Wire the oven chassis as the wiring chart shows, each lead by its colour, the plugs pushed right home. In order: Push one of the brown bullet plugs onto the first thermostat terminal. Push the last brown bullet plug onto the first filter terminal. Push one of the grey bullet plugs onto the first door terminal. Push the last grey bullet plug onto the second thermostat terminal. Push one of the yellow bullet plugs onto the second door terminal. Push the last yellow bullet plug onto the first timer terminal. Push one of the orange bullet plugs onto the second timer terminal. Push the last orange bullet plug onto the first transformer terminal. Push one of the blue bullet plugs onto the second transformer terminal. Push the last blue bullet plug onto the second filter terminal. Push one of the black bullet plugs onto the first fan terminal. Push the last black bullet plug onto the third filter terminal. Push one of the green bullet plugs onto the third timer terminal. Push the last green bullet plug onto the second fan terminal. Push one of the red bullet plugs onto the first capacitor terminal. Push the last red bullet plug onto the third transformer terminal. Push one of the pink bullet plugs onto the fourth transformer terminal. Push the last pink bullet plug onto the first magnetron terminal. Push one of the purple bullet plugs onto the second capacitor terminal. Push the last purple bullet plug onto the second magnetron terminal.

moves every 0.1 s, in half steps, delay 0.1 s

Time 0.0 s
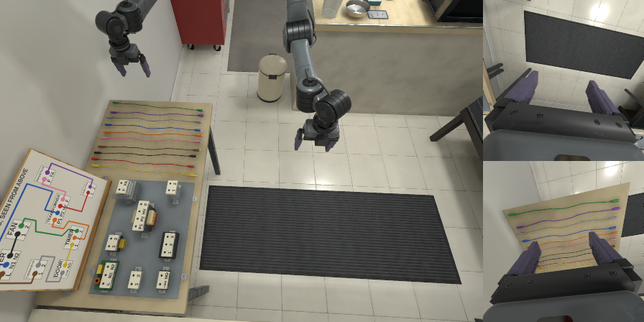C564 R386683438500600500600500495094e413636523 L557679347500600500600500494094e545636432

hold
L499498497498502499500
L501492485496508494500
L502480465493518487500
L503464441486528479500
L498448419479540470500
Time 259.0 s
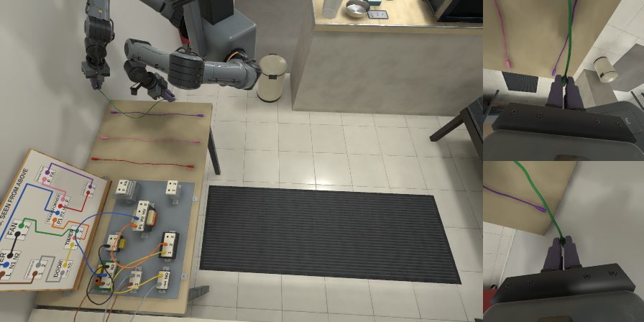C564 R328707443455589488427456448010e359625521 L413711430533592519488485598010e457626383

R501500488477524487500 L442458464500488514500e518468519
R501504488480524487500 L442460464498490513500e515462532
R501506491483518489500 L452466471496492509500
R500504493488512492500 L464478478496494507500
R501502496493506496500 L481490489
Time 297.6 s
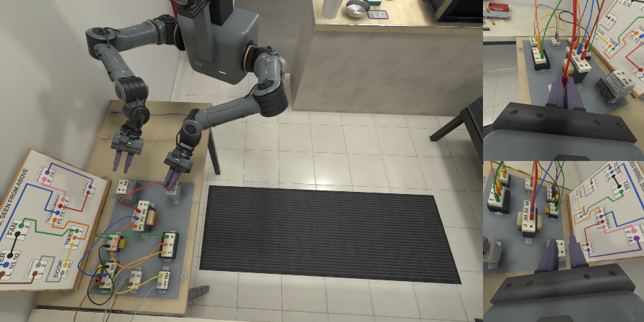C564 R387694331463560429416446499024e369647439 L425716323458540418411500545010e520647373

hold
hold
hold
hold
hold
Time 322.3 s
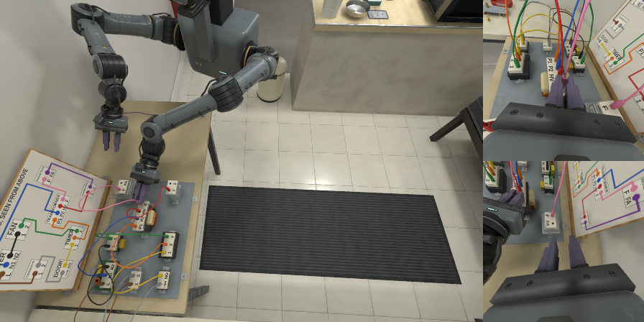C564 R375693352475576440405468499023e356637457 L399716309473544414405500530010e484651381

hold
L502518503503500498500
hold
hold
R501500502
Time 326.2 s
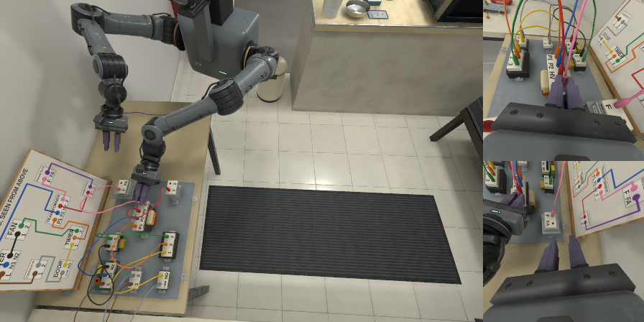C564 R375693352475576440405468499023e356637457 L399719309473545415405500530023e484653380

hold
hold
L501500502
L502494508
L506482517
L510470532
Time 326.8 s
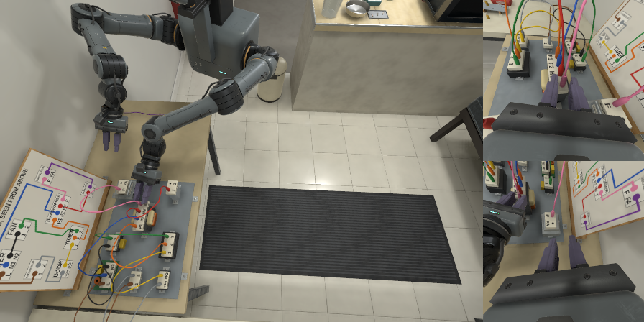C564 R375693352475576440405468499023e356637457 L400718310473545415405500530023e485653380

L515462545
L519456559
L520456568e514456515
L522454571
R498502501503498501500 L523456573
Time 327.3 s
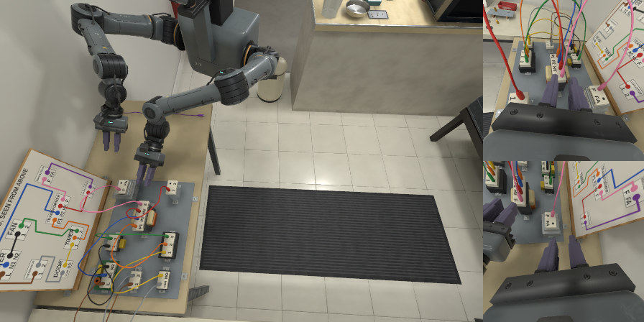C564 R375693352475576440405468499023e356637457 L405706325473544415405500530023e489643382

R490508506509488506500 L525464569508504498500
R484514512514480515500 L529476567514510496500
R482516513515478517500 L534498564520516495500
R484518512514478515500 L536520564525522494500e569488486
R484516512513480513500 L534532568526524493500
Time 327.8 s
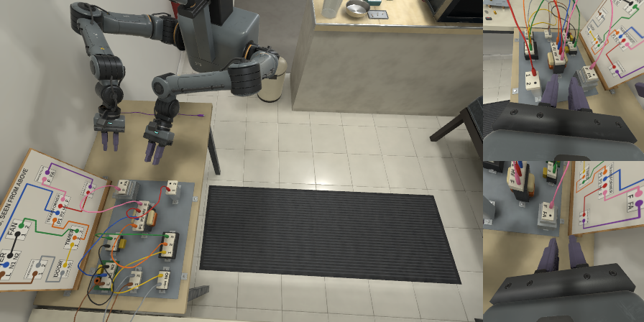C564 R371696355476580445412458479023e355637458 L414701346465556425409498541023e504634382

R485514514512480512500 L531536570525524492500
R487514513512482512500 L529538571525524492500
R488516512512482512500 L528538574525526492500
R488516512512482512500 L528536577525526492500
R488516512513482513500 L527534580525526492500e544514492
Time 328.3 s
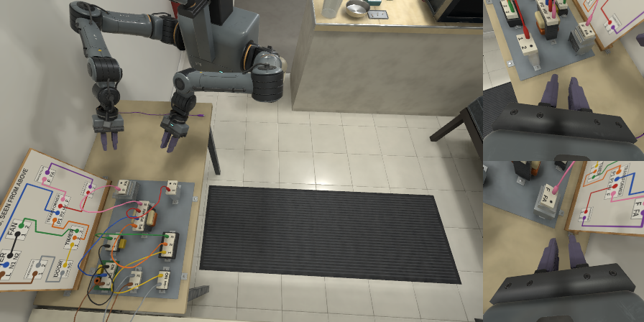C564 R368700358476583449421453460023e353637459 L421710364456572447419493559023e517636378

R489514513513480513500 L527532580524526490500e539510495
R488516514513480513500 L527530580523526488500e532512495
R488516514513482513500 L525530581523526488500e525514494
R488516514513480513500 L527528580524524486500e517512494
R489518516514480515500 L528524577523524484500e509508495
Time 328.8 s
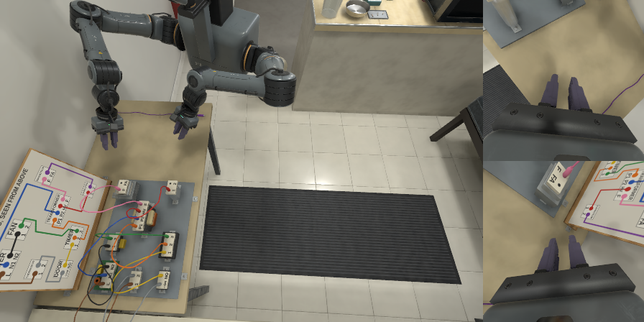C564 R365705363474586456439450439023e353637460 L430719388455587478436486575023e527640376

R489520516515480514500 L528522577523524484500e502508496
R490520518515478514500 L527522572522522482500e496504498
R488520519516478516500 L528518570520520479500
R489520521518478517500 L528514565519520477500
R489520521516480516500e511490496 L526512559519518477500
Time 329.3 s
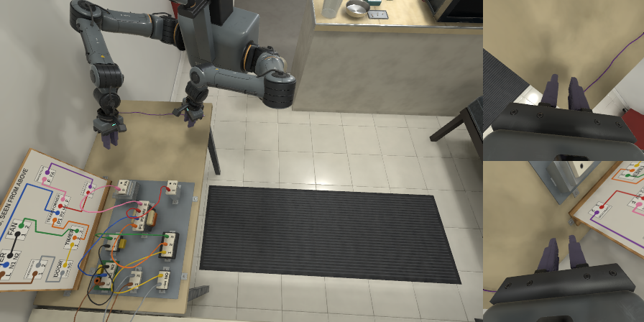C564 R362710367470588462458452423023e354636459 L437724406468595501448481583023e526641376

R490514515514484512500 L521508543515512479500
R493510511511488510500 L516504530511508484500
R497506507506492506500 L508502516506504491500
hold
R500500500 L500500500
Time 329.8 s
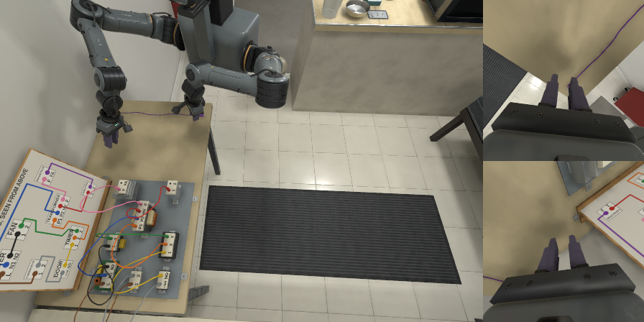C564 R360713370466588467473458414023e356634459 L441725415482597514452479586023e520640376

hold
B500501499
B498503490
B495506473
B492509456
B490511445
B489511443
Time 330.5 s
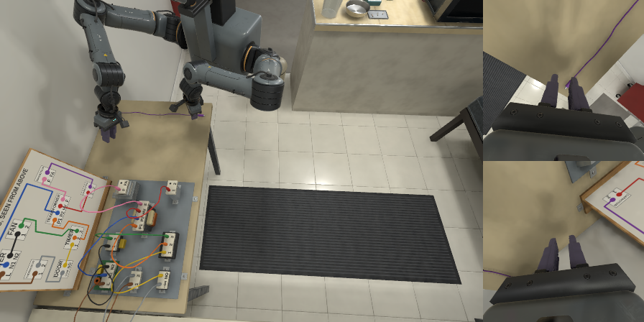C564 R355713380464588470466457416023e357634468 L438725417483597515459479589023e515640373

B491510450
B493508464
B497504482
hold
hold
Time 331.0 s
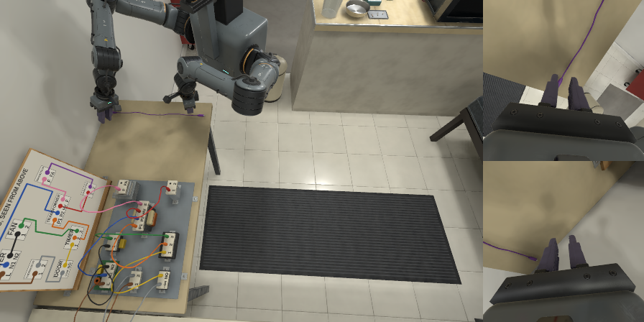C564 R345713402460588476453457423023e362634488 L434725426486597517474479594023e502640369

hold
hold
R496512513504494501500 L503504509502502490500
R487524524510488504500 L504508516502506482500
R480532537514486509500 L505510520502510476500
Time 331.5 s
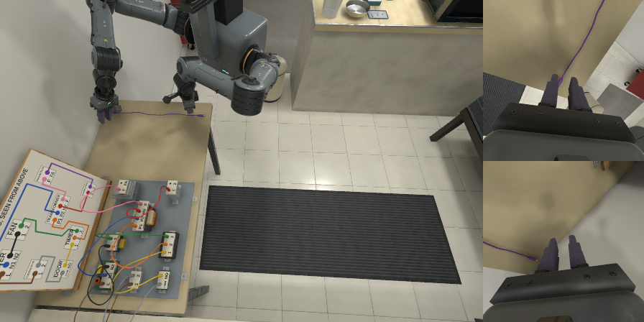C564 R345714402460588476455458421023e361635488 L434725426489598518473480594023e501640370

R478536546518484510500 L511510520502512470500
R480534551521482510500 L514508517499514467500
R480528554523482512500 L514508514496516467500
R480524556523484512500 L514506511496518470500
R480522556523484512500 L514504509496518470500
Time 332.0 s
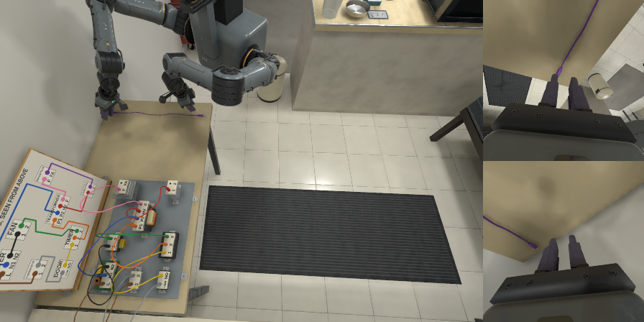C564 R339723414454588485472470409023e359636492 L437728431518597517481487597023e485638378

R481520555524484513500 L514504506495518469500e441472566
R480518556525486512500 L513504504493518470500e443464579
R481520558525486512500 L513506502492518472500e443474579
R481522555525488512500 L513512499492516472500e444482583
R485528542520492509500 L509522497493512479500e453492572
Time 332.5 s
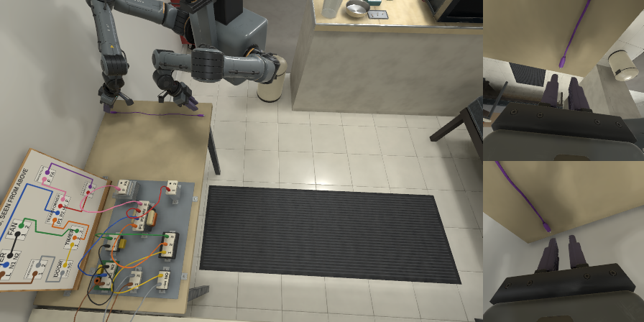C564 R333729432445584499490492401023e358636494 L441730432549587504497497600023e466631401

R493530527511494506500 L504528496494510486500e464504546
R498518513506496503500 L503520497e480508522
R500506503
hold
hold
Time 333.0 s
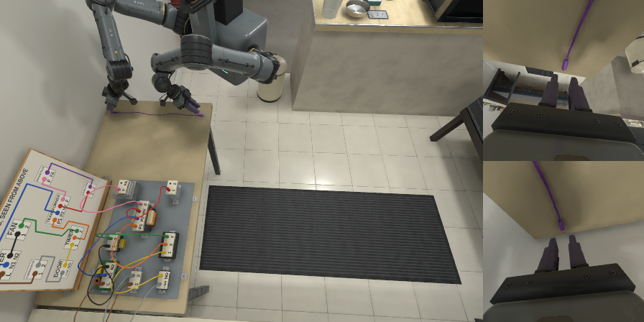C564 R332734437442581504494500400023e357637493 L442734432557582499502500600023e461631407

R496520501 L503518500500502500500
R490538504500502500500 L508536500
R490542504 L508540500
R494538500 L507538499
R497530500e499512487 L503532500
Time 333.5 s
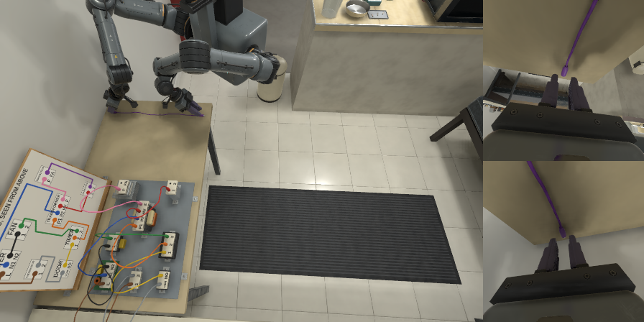C564 R330742438442581504493500400023e356642491 L444741432557582498503500600023e458637405

R500522500 L501522501
R500510500 L500510500
hold
R499502501500500500477 L500502500500500500477
hold
hold
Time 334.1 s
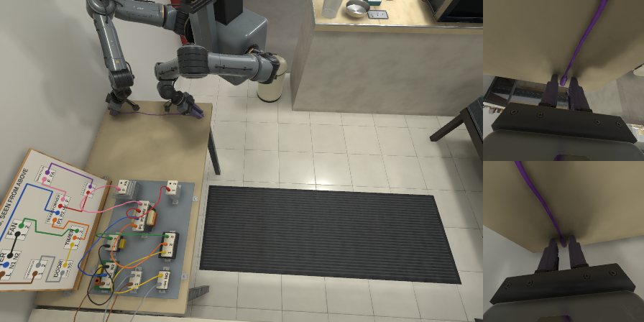C564 R330745437442581504493500400023e356643489 L444745432557582498503500600023e457638404

hold
hold
hold
hold
hold
R500492500 L500490500
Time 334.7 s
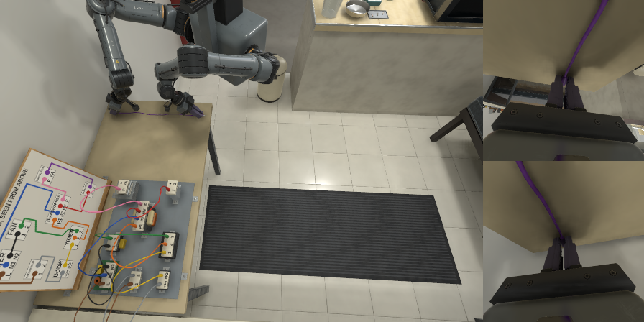C564 R330745437442581504493500400010e356643489 L444745432557582498503500600010e457638405

R503478500 L497478500
R508458500 L492460500
R511446497499502499500 L487446496499500501500
R513448487490510496500 L493444470496496510500
R513456476482518493500 L502448442490490518500
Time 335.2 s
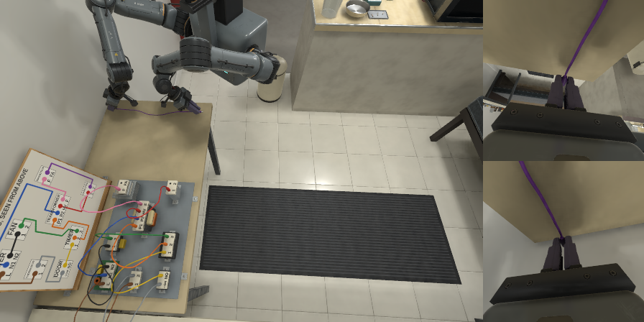C564 R332736437443582504492498400010e357639492 L442735431556583498503501600010e460633406

R513462468479522490500 L508458428487486524500
R512468466477524488500 L506470427487486527500
R512470469476524490500 L502480431486486528500
R512472469476524490500 L499482434484486530500
R512472469477524488500 L498484435484486530500
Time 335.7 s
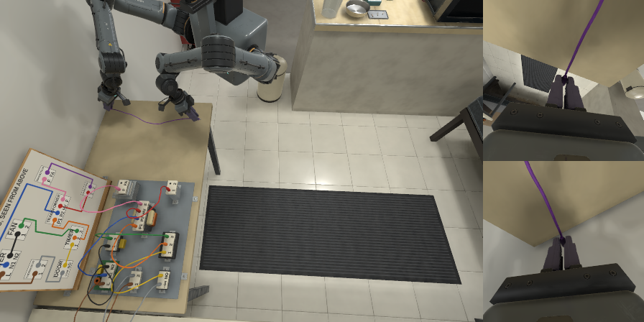C564 R335725428452587496467478408010e357636496 L443726409532595492486513598010e484622392

R514474469477522488500 L496486436486486528500e565484475
R514472469477522488500 L493486439487486530500
R513472470480524489500 L492486443487486530500
R513472470482522487500 L492486443487486530500
R513472470479522487500 L492484443486486531500
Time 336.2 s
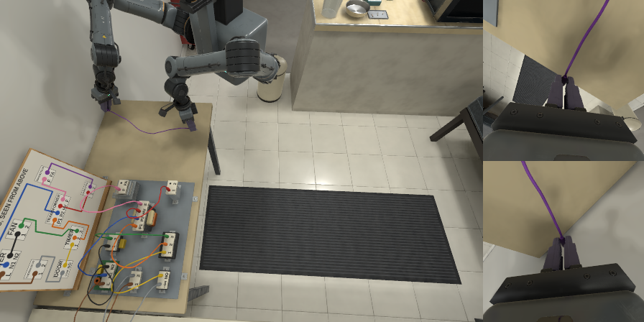C564 R339718420459591489447466422010e357635497 L441722394509598483470518594010e498620387

R513470470479522487500 L491484445486486531500
R514470472482522487500 L491484448487486530500
R514470472482522487500e506492500 L489484446487486530500
R513470470482520487500 L489482446487486530500
R514470472483520486500 L491480448487486530500e547506491
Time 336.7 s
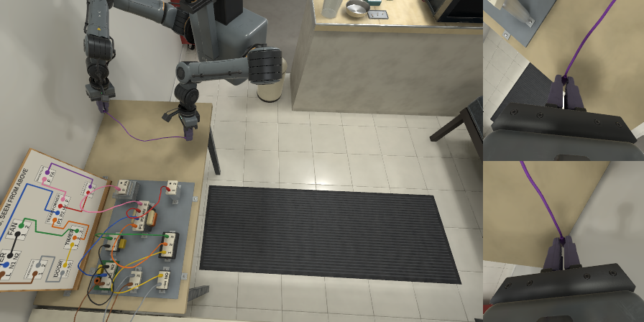C564 R343710412467592479428461443010e357634498 L439718379483594471452518586010e514621381

R514468472482522484500 L491480448487484530500
R516468470482522484500 L489480446487484530500e544524479
R516466470483520486500 L491478445487486530500e544538471
R517466472485520484500 L493476445487484530500
R519464470483522483500 L495478443487484530500
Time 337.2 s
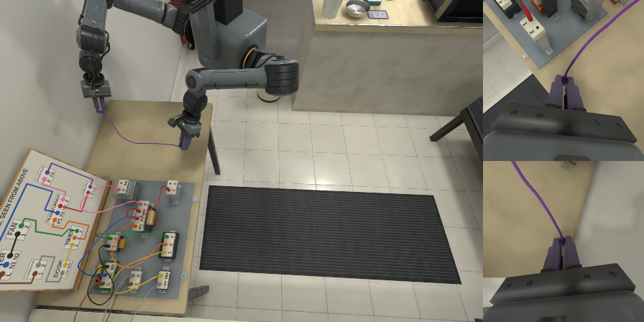C564 R347701404475592470413465465010e358634498 L436712364463582456436512576010e526627376

R520466469483522483500 L495480443486484528500
R520464466485522481500 L496480442484484530500e528534480
R524462462485524481500 L498484438484484527500e526546475
R527462459483524483500 L498492438487484524500
R527472462486520486500 L496506450489488517500
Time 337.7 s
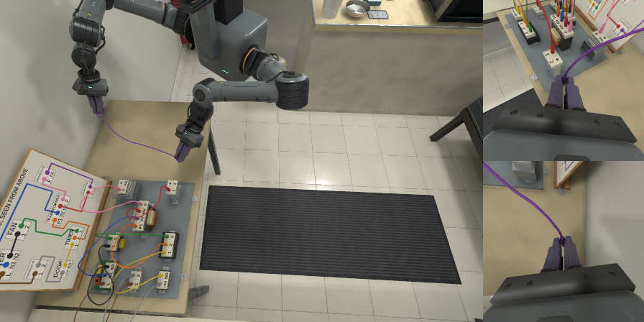C564 R354690393484590459402479493010e359634495 L435707346452562439422501563010e535638370

R523482469490514490500 L496514467493494510500
R513490482494508494500 L497512483496498504500
hold
hold
hold
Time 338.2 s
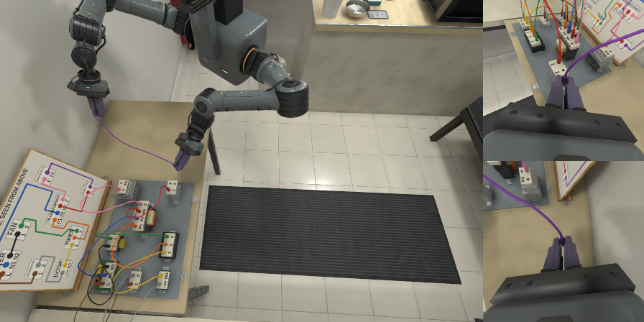C564 R357687389485589456401484501010e360634492 L434709341451557435420500560010e535641368

hold
hold
L489504486
L476510470499500501500e487520487
L472512463e486530483
L473512464499500501500e486526486
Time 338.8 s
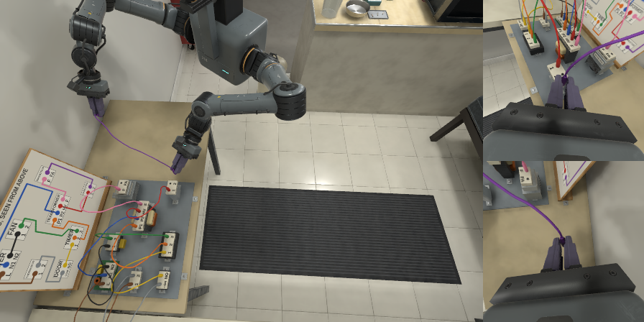C564 R357687389485589456401484501010e360634492 L431710337451557434420500560010e534643367

L478514469499500501500
L480514477
L487514484
L494512491
L499512499
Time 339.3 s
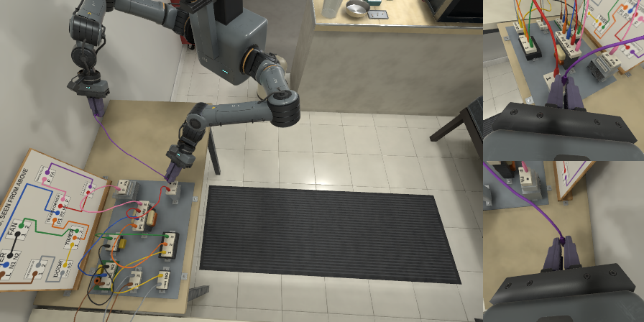C564 R357687389485589456401484501010e360634492 L426714330450556434420500560010e530647364

L500512500
L501516501
R500500500 L503524503
hold
L503518503
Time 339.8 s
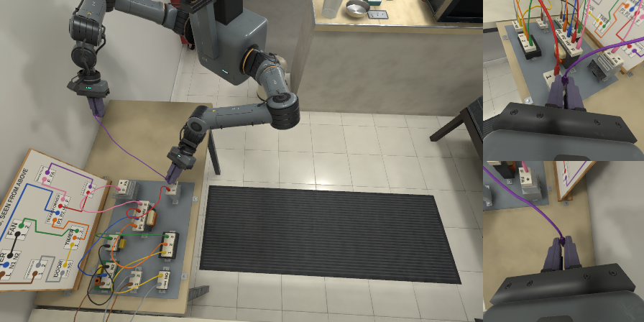C564 R357687389485589456401484501010e360634492 L426716330450555433420500560010e530649363

hold
hold
L504524507
L506530509
L506530509
L506528509
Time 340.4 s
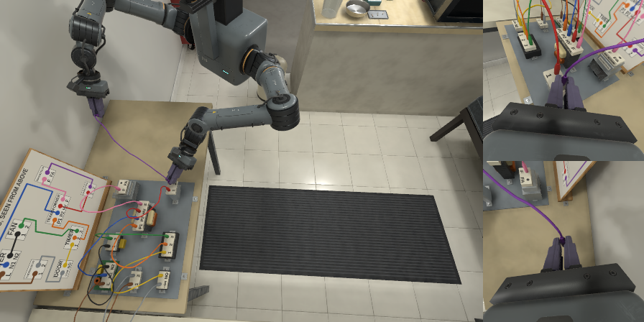C564 R357687388485589456401484501010e360634492 L426718330449554433420500560010e530650363

hold
L506526509
L503518506
L500508503
L500502500
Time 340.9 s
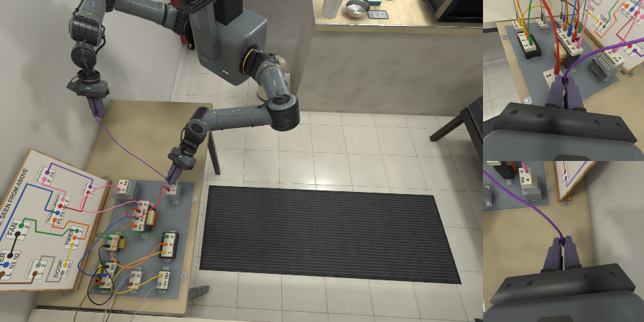C564 R357687388485589456401484501010e360634492 L426718330450554433420500560010e530650363

L499498499
hold
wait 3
L500502500500500500513
hold
hold
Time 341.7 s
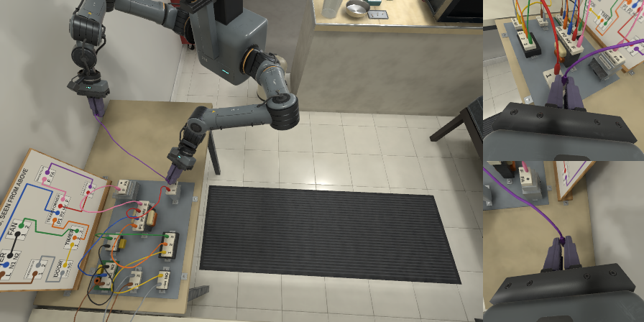C564 R357687389485589456401484501010e360633492 L426718330450557434420500560010e530650363

hold
hold
hold
L501498501
L504490507
L508480514e507484507
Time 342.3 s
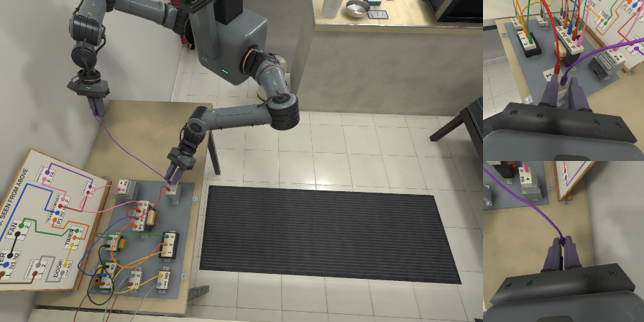C564 R357687389485589456401484501010e360634492 L426717330450557434420500560023e530650363

L518468524e514476511
L525456534
L534448546
L541444553
L543442556
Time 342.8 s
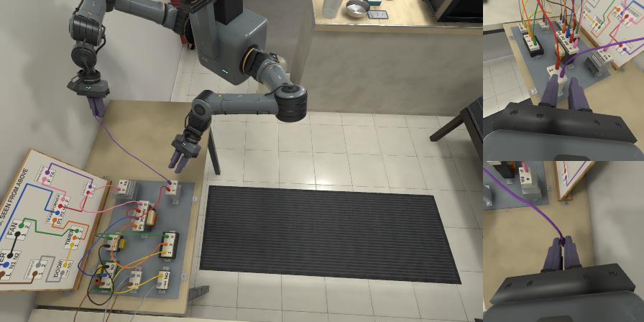C564 R357687389485589456401484501010e360634492 L433706340450556434420500561023e535644366

R506502494 L541446553e527464527
R530510468497506491500 L528452540e520466526
R556518440494514483500 L515458527
R567522426492516480500 L508466517503498500500
R570524426492516480500 L507474513503496500500
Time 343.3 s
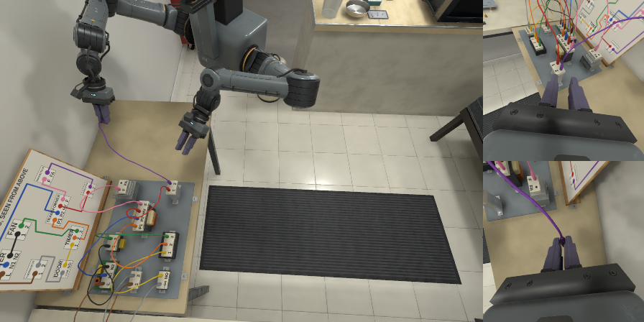C564 R367690378491588454401494509010e363636482 L441691351450557434420500560023e542635373

R567528428489516483500 L503486511504494499500
R564532428485516487500 L497494508506494500500
R557532427480516491500e517526458 L493502504507492501500e479480507
R546532427476516498500e516524462 L490510501507488501500e472476508
R526528435472514505500 L487514498508490503500e470478510
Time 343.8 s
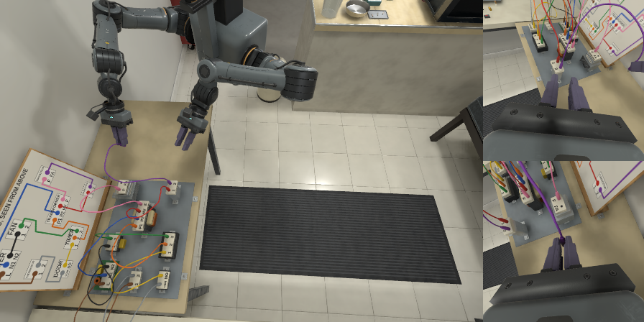C564 R384699357491581442403507524010e369643468 L440690353455560434416496554023e537630375

R505526448470512512500 L487516498508490503500e476484507
R489524457469510517500 L490512498507490504500e480490503
R481526466472508520500 L494510500507492504500
R479530473480506514500 L497502500507494504500
R480534477489502508500 L499498501504496504500
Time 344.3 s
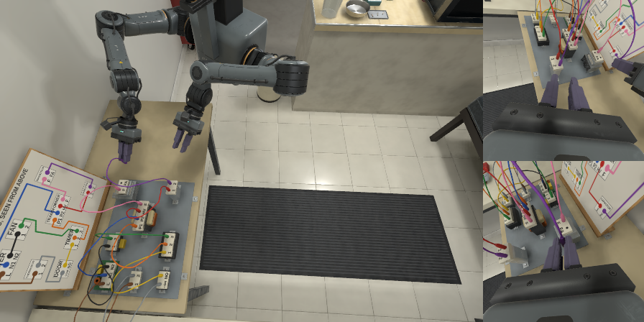C564 R382706346477564426405502531010e368649465 L438693353458563435412490546023e533628376

R487522487494500506500 L501498501503498503500
hold
hold
hold
hold
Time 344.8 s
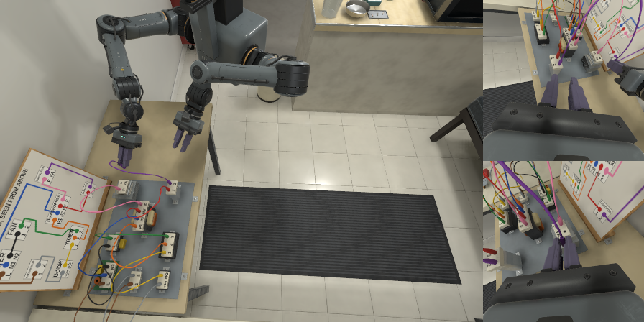C564 R380709344475560424405500532010e368653464 L438693353458564435412487545023e533628376

hold
hold
R488512467497500500500
R477524436494502503500
R482524439
R489518460
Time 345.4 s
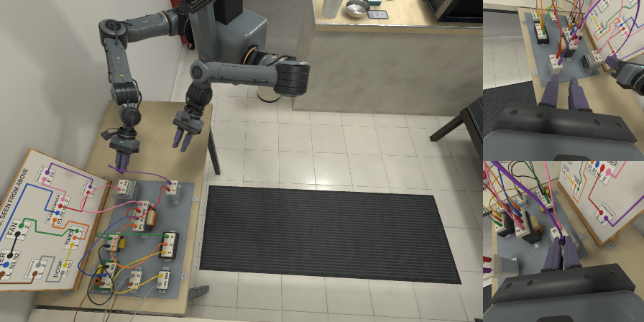C564 R377712337474559423405500532010e371656460 L438693353458564435412487545023e533628376

R493516482
R496516493 L499500501
R500512497
R501512499
R500518503
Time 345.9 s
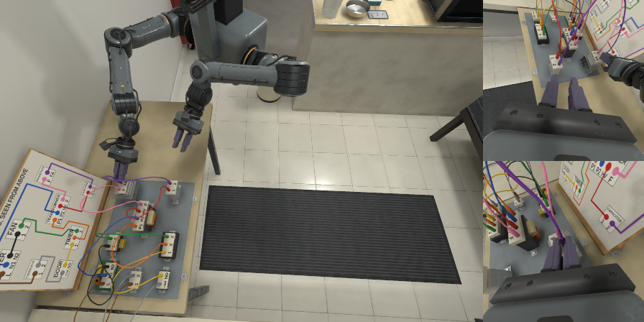C564 R376716331473558423405500532010e373660456 L438693353458564435412487545023e533628376

R501526504
R501524504
hold
hold
hold
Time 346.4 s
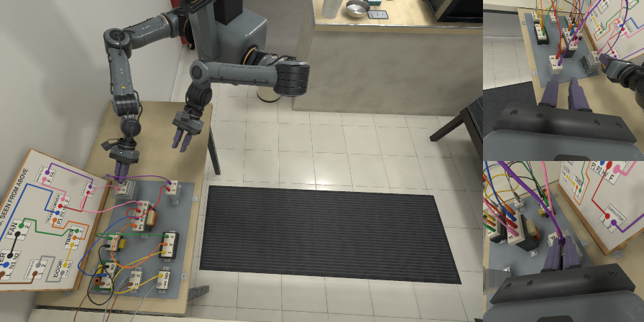C564 R376718332473556422406500533010e373661456 L438693353458564435412487545023e533628376

hold
hold
hold
hold
R503526506
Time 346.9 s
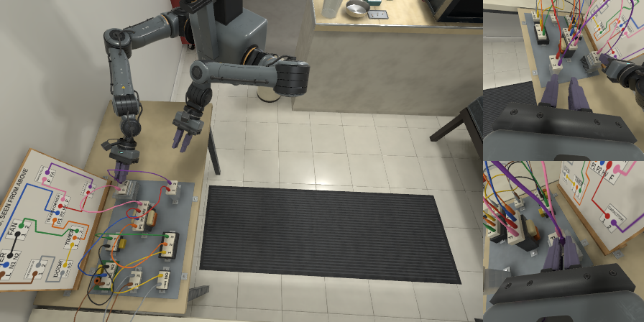C564 R376718332473556422406500533010e373661456 L438693353458564435412487545023e533628376

R504534510
R504532510
R506532511
hold
R504530510
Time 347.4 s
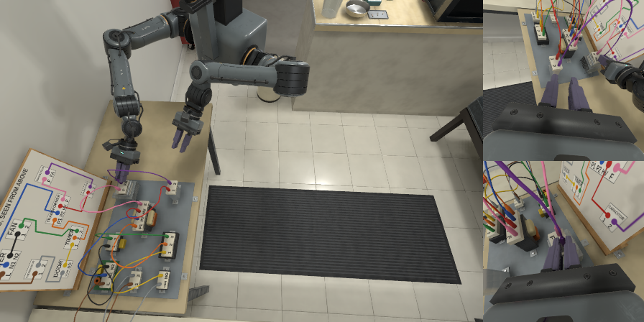C564 R376719332472555421406500533010e372662457 L437693352458563435412487545023e533628376

R503520506
R501510501
R500504500
R500500500
R500498500
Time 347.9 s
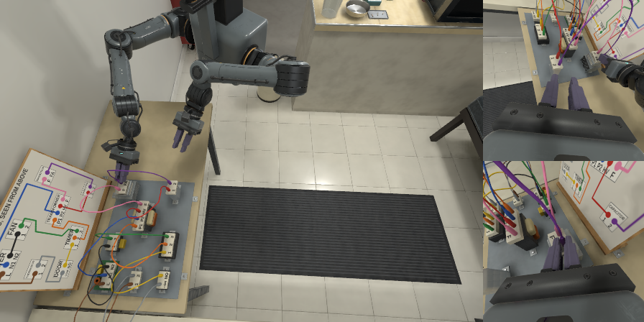C564 R376719331473557423405500533010e373662456 L438693353458564435412487545023e533628376

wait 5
R500500500
R500502500500500500513
R500504500
hold
hold
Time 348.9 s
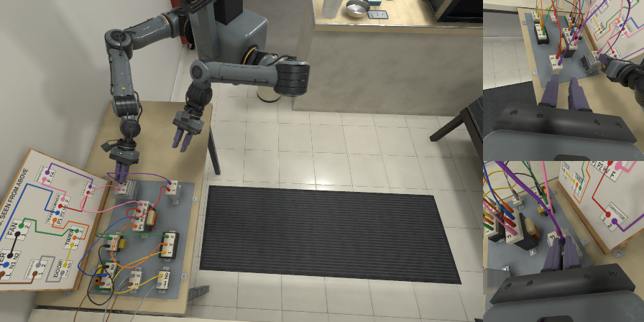C564 R376719331473558423405500533010e373662456 L438693353458564435412487545023e533628376

hold
hold
R501498501
R503490509
R504478516
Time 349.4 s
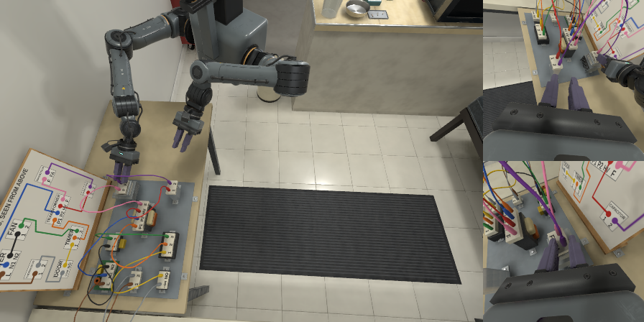C564 R376719332473558423405500533023e373661456 L438693353458564435412487545023e533628376

R508466528e487468521
R514456540
R518448552
R522444562
R522442565
